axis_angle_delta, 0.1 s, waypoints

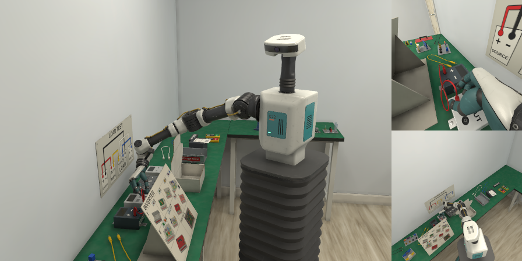R 298 -583 108, 13 64 -75, 98 -18 1, 9, tips 15 30 124, 15 64 125, 7 43 74, -10 40 66, -21 40 59. Base. Camera 1381 632 920, -74 -60 -30, -63 78 -1

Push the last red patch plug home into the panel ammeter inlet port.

position: -0.4 1.7 0.9; rotation: -0.66 0.06 0.75 9.6; gripper: 0.9; thumb: 0.0 0.0 0.0; index: 0.0 0.0 0.0; middle: 0.0 0.0 0.0; ring: 0.0 0.0 0.0; little: 0.0 0.0 0.0
